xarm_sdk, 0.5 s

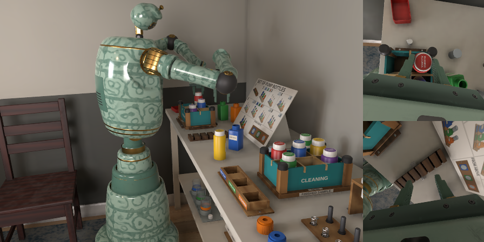R 430 -222 991, 0 0 -100, 79 -61 0, 52. L 485 132 971, 25 53 -81, 91 -43 0, 41. Base. Camera -415 -1559 1325, 40 88 -27, 90 -43 -4
right.set_servo_cartesian([430.3, -222.0, 990.5, -179.8, -0.1, 52.3])
right.set_gripper_position(404)
left.set_servo_cartesian([484.7, 132.4, 971.3, 179.8, -35.6, 65.0])
left.set_gripper_position(315)
base.move(0.0, 0.0, 0.0)

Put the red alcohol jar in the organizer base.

right.set_servo_cartesian([430.0, -221.9, 990.7, -179.8, -0.1, 52.3])
left.set_servo_cartesian([484.6, 132.3, 939.2, 179.7, -35.5, 65.0])
left.set_gripper_position(270)
base.move(-0.1, -0.1, 0.0)
